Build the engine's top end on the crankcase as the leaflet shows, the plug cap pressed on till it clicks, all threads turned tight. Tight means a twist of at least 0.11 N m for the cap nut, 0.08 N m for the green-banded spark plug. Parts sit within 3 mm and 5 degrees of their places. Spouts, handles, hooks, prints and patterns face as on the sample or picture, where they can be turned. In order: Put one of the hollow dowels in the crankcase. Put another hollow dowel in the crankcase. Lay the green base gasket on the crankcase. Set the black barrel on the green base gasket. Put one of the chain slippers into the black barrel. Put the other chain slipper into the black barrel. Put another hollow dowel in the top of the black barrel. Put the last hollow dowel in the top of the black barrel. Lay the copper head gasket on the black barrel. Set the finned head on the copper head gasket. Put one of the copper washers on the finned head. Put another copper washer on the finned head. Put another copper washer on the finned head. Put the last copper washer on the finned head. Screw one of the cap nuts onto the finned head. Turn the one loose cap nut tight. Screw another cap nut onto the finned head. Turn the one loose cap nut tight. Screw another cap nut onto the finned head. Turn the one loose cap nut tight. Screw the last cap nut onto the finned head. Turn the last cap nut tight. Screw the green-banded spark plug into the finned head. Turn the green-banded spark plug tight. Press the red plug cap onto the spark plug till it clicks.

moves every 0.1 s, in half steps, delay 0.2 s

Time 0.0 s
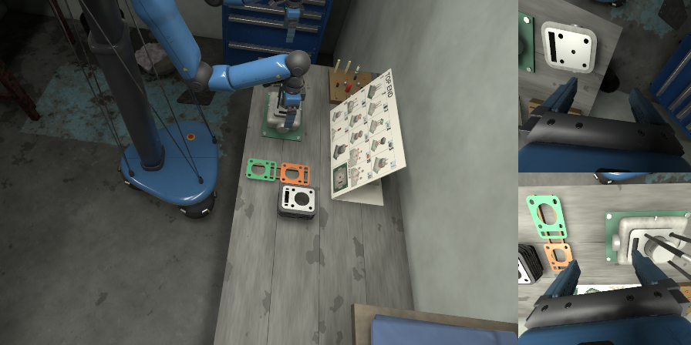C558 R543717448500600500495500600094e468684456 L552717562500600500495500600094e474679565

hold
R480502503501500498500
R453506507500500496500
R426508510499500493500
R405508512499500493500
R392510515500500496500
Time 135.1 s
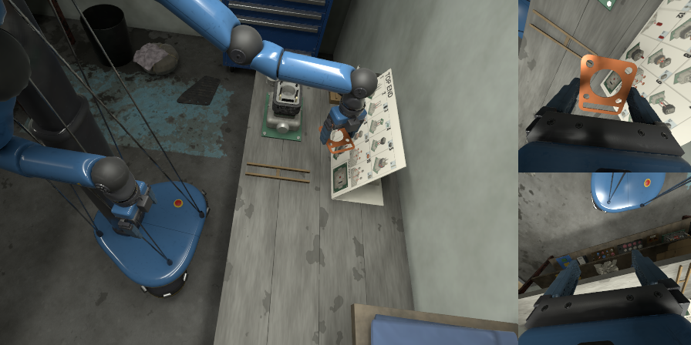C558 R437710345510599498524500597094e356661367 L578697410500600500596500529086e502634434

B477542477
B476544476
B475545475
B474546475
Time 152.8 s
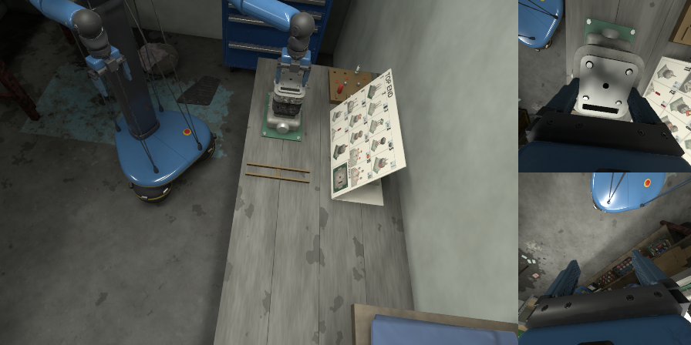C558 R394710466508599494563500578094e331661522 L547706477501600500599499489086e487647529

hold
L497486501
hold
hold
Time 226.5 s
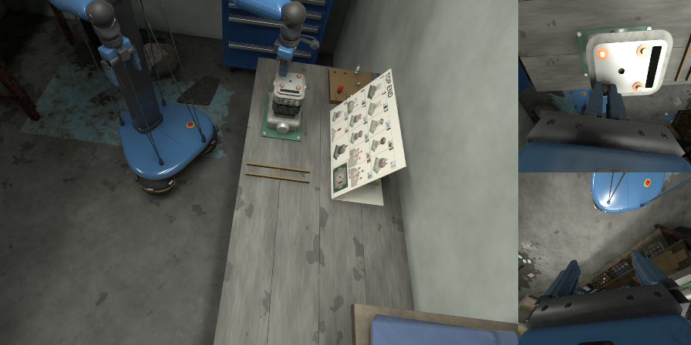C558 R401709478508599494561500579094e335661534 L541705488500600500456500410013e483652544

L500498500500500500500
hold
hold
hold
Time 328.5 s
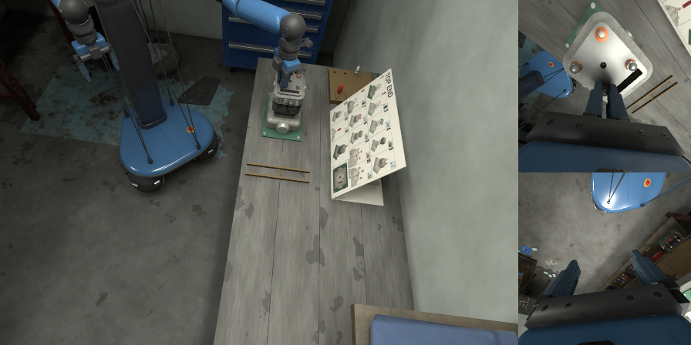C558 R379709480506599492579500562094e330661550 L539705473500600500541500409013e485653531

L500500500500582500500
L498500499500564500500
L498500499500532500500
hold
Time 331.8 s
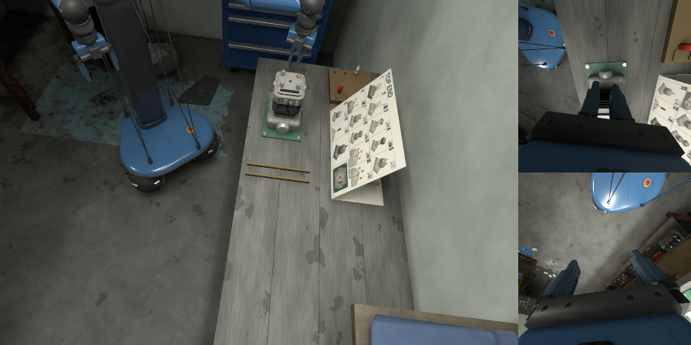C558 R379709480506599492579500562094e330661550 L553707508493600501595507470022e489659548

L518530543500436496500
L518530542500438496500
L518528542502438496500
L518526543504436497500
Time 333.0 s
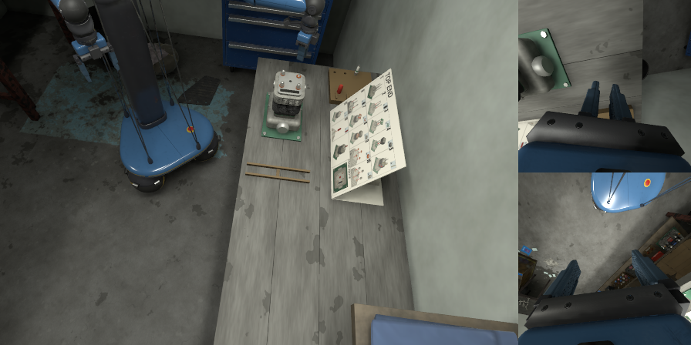C558 R379709480506599492579500562094e330661550 L566726537499600500541501591022e491662560

L503500504
L500500500500500500500
hold
hold
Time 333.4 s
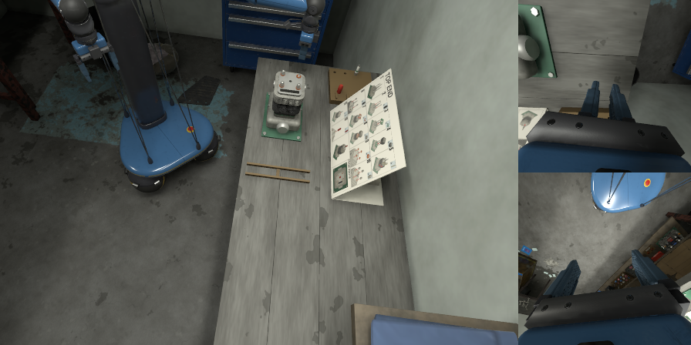C558 R379709480506599492579500562094e330661550 L568728541500600501525499597022e491662562

B503501500
B507503500
L501500498 B512506500
B517508500
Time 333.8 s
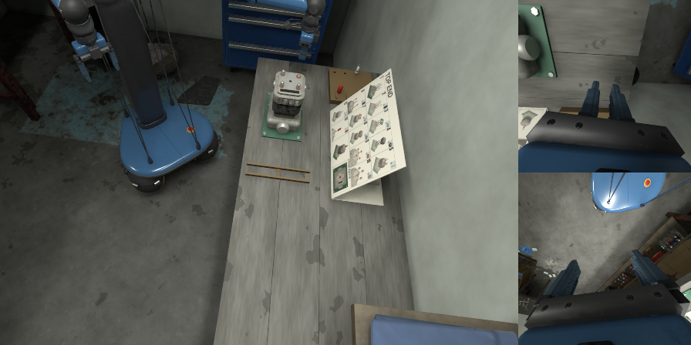C558 R380709480506599492579500562094e330661549 L568728541500600500525500597022e492662561

B522510499
B526512499
B530514500
B533515500
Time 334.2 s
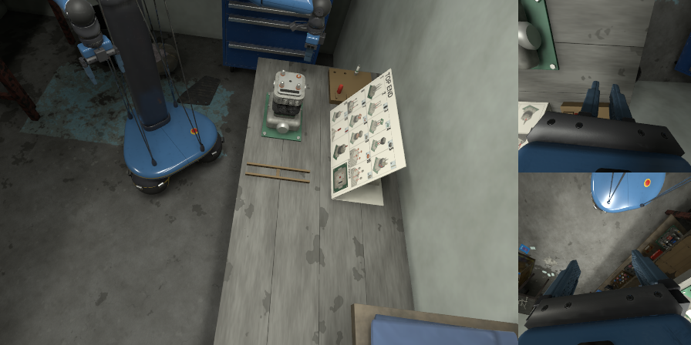C558 R386709476507599492579500562094e337660546 L575728537500600500525500597022e498662558

B535516499
B537517499
B539518500
B540518500
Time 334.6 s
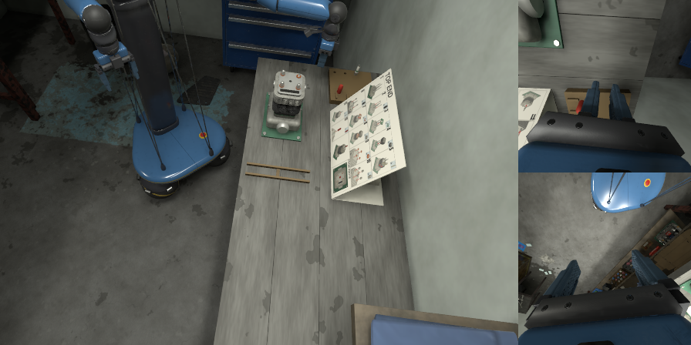C558 R400709469506599492579500562094e351661539 L589728529500600500525500597022e512662550

B540518499
B540518499
B539518499
B537517499
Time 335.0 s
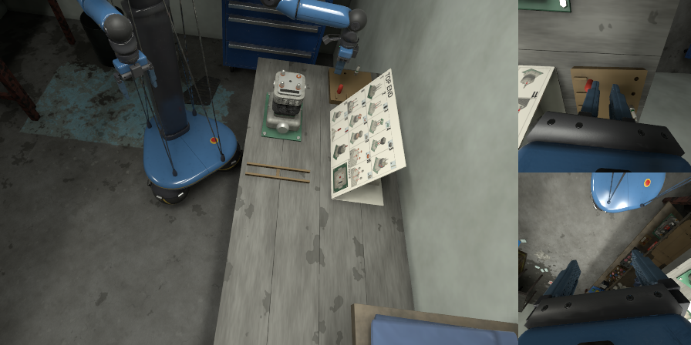C558 R418709460506599492579500561094e368661530 L606728520500600500525500597022e530662541

B535516499
B532514500
B529513500
B525511500
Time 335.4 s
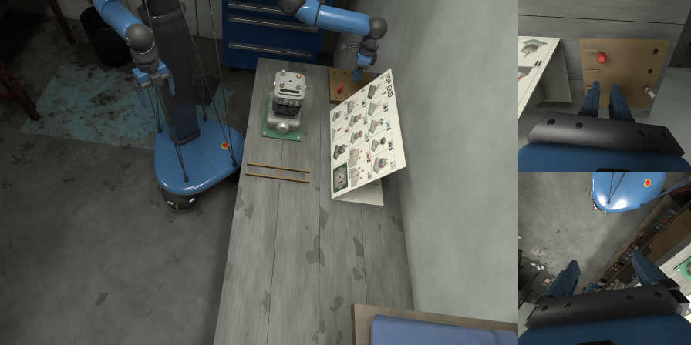C558 R434709452506599492579500561094e385661522 L623728511500600500526500597022e546662533

B520509500
B516507500
B511506499
B506503499
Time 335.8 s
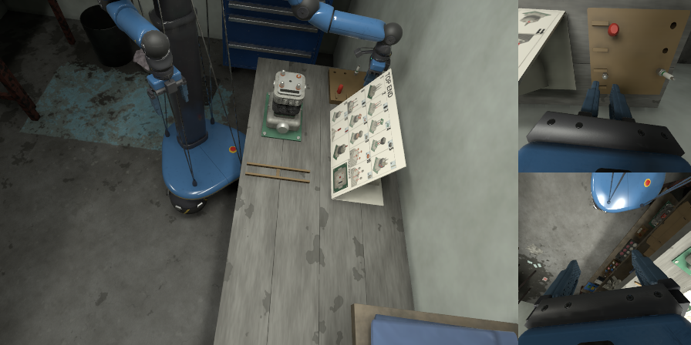C558 R445710445506600492579500561094e396661516 L634728505500600500526500597022e557662527

hold
hold
hold
hold
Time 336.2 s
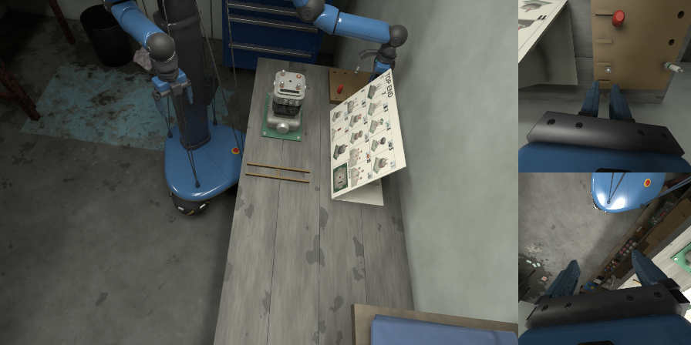C558 R448709444506599492579500561094e399661514 L637728503500600500526500597022e560662525

hold
hold
L503490504
L501480507
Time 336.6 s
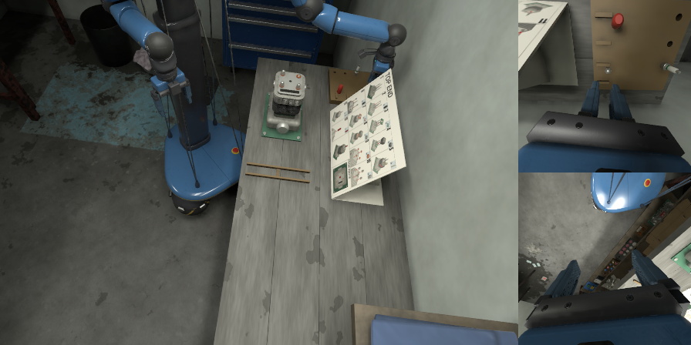C558 R447709444506599492579500561094e399661514 L636728503500600500526500597022e560662525

L501480507
L499484506
L501488503
L502494501
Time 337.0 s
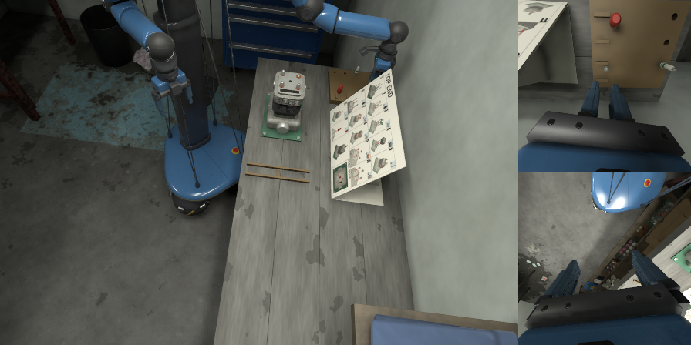C558 R447709444506599492579500561094e399661514 L637725504500600500526500597022e560662525

L502498501
hold
hold
hold
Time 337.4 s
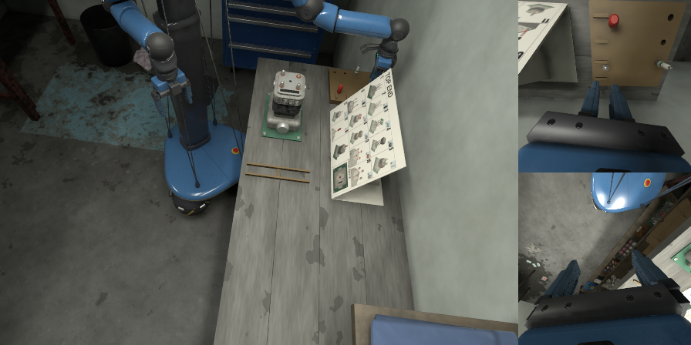C558 R447709444506599492579500561094e399661514 L637723505500600500526500597022e560662526

hold
hold
hold
hold
L497528501
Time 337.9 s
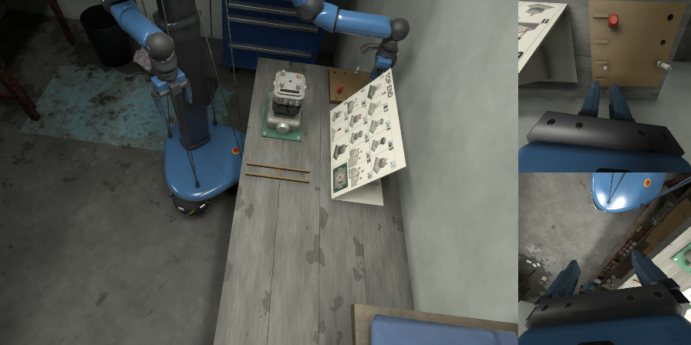C558 R447709444506599492579500561094e399661514 L637723505500600500526500597022e560662526

L495554502
L495560502
L497550501
L500536500
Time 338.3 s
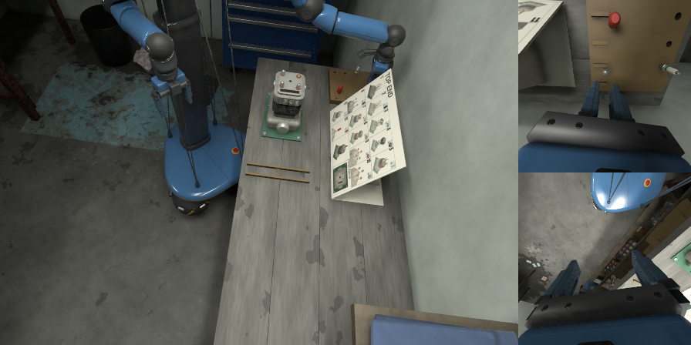C558 R447709444506599492579500561094e399661514 L636731505499600500526500597022e560662526

L500524500
L500516500
L498508499
L500504500
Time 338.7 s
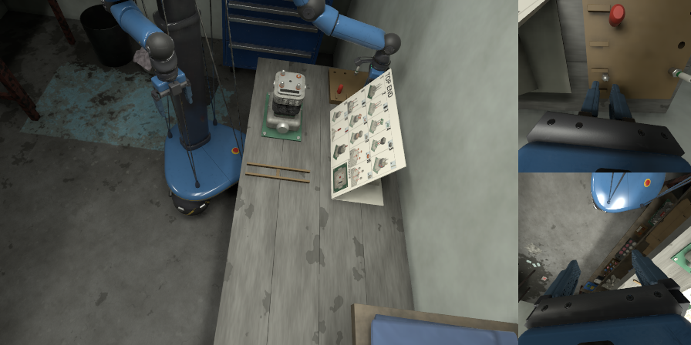C558 R447709444506599492579500561094e399661514 L636739505500600500526500597022e561661525

hold
hold
L500498500
L500502500
L500524500
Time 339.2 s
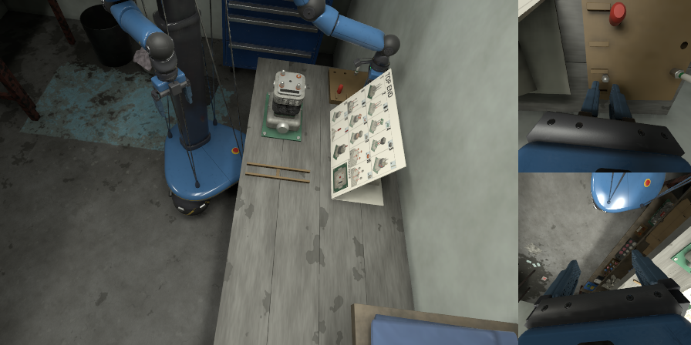C558 R447709444506599492579500561094e399661514 L636740505500600500526500597022e561661525

L500542500
L500540500
L500526500498502499500
L500512500
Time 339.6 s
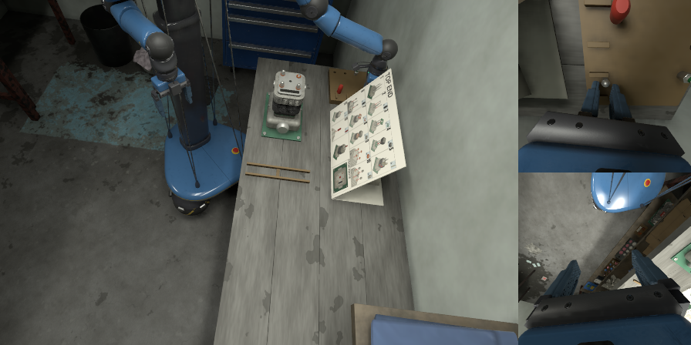C558 R447709444506599492579500561094e399661514 L636746505500600500526500597022e563659525

L499502502500500500500
hold
hold
L500500500500500500478
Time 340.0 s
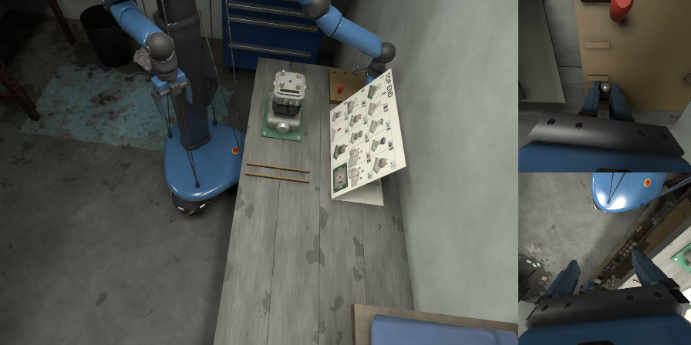C558 R447709444506599492579500561094e399661514 L636748505500600500526500596022e565658524

hold
hold
hold
hold
hold
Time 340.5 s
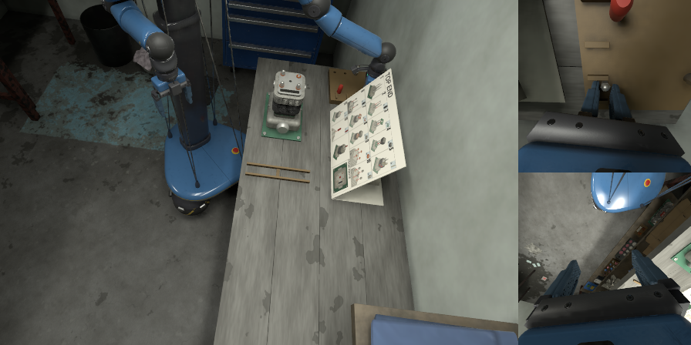C558 R447709444506599492579500561094e399661514 L636748505500600500526500596017e565658524

hold
hold
L496476498500496500500
L492450498498492499500
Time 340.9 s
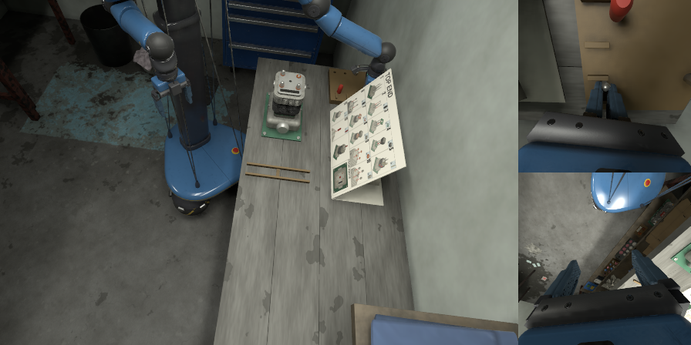C558 R447709444506599492579500561094e399661514 L636748505500600500526500596013e565658524

L476428494496482498500
L458416489494470499500
L448412488494466499500
L446412487494466499500
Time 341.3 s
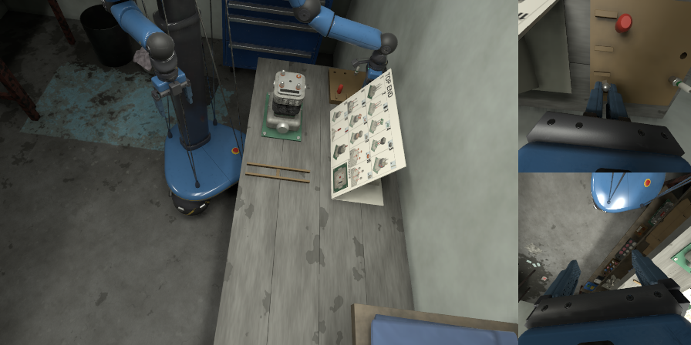C558 R448709444506599492579500561094e399661514 L633736504501600498516502599013e558663526

L449414482496464500500
L455418474499464502500
L472438467506470506500
L489460465510476507500
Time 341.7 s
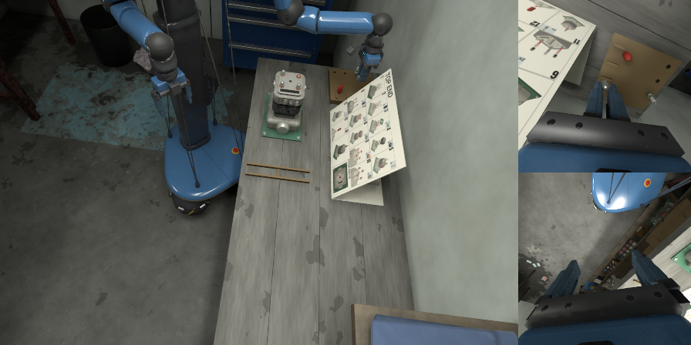C558 R447709444506599492579500561094e399661514 L621717501504600495489506599013e545670528

L499480477508486506500
hold
L500498500
hold
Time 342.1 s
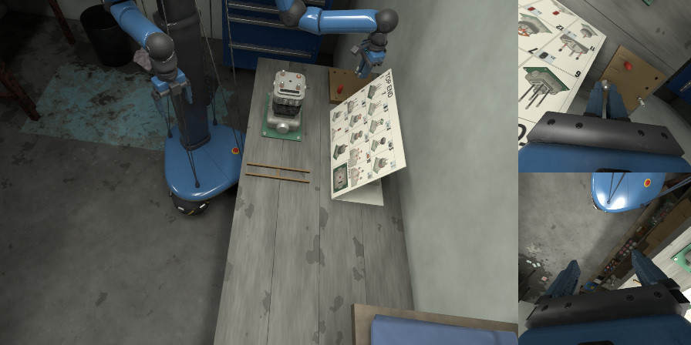C558 R447710444506599492579500561094e399661514 L619709495500600501475500597013e546668525

hold
hold
B497499500
B491496500
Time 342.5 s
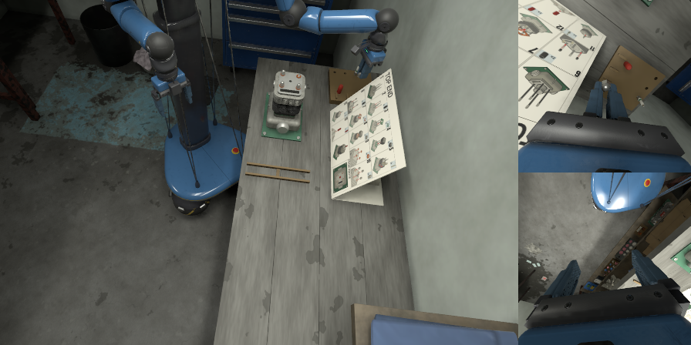C558 R447709444506599492579500561094e399661514 L619709495500600500475500597013e546668525

B483492500
B474487500
B465484500
B458481500
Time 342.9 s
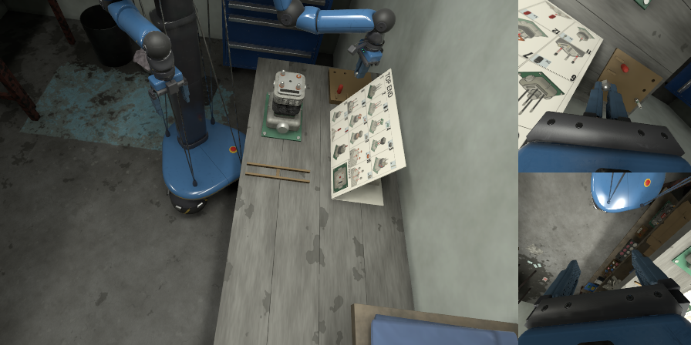C558 R444710446506600492579500561094e395661516 L615710497500600501475499597013e543668526

B453478500
B449476500
B447475500
B446475500
